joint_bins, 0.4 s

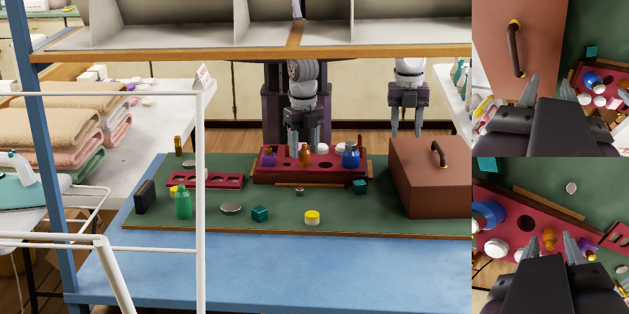R joints -33 56 17 76 -1 31 1, 448 66 94, 0 -1 -100, 55 -83 1, 50. L joints 18 47 7 96 0 29 -19, 466 322 158, 0 0 -100, -1 -100 0, 45. Torso joints 835. Base. Camera 1955 171 750, -90 -17 -40, -16 98 -6

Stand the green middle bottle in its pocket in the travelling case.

151 104 127 142 128 130 114 136 128 128 128 128 128 128 128 122 128 128 128 128
